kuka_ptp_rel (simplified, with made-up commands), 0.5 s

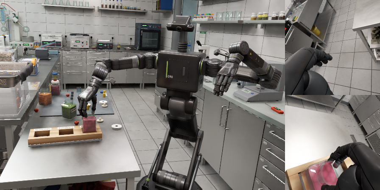R joints 83 43 -82 79 -122 64 -132, 632 -269 136, 1 1 -100, 99 -11 1, 43, tips 15 17 124, 25 76 125, 7 75 125, -10 43 56, -22 42 50. L joints 74 77 -40 118 87 -87 25, 401 338 304, 0 0 -100, -97 25 0, 96, tips 15 12 123, 21 -106 124, 4 -106 125, -13 -107 122, -28 -104 102. Torso joints 332. Base. Camera 1628 513 585, -87 -42 -26, -45 89 5

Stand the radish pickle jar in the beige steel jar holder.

R: PTP_REL {A1 -1.28, A2 -0.20, A3 -0.43, A4 -0.43, A5 -0.92, A6 -1.42, A7 0.55}
R: GRIP(28.2)
R: SET_thumb({thumb_x -2.6, thumb_y -21.5, thumb_z 10.9})
R: SET_index({index_x 1.9, index_y 12.3, index_z 4.3})
R: SET_middle({middle_x -0.3, middle_y 11.6, middle_z 6.0})
